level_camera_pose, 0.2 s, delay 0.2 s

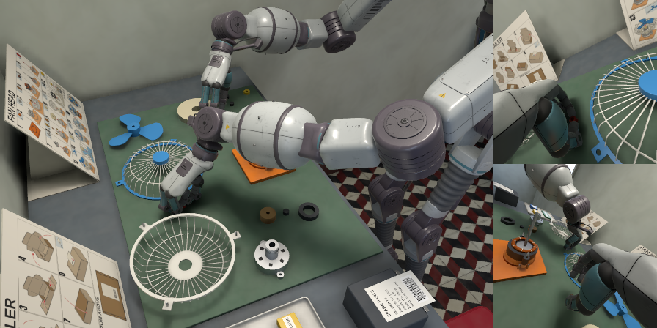R -104 740 1042, -7 98 -19, -39 -21 -90, 40, tips 21 28 153, 33 88 155, 9 88 155. L -182 836 739, 0 100 1, 72 0 70, 1, tips 24 -42 133, 27 -72 135, 9 -54 83. Base. Camera 844, -1 68 73, 100 2 0
R474685511493598481461479410040t500500500i500500500m500500500 L455709435500600501572500570001t500500500i500500500m500500500 B500500500

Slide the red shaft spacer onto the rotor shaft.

Rm500499500 L461698439500600501579500562000t501496498i501504498m500499497
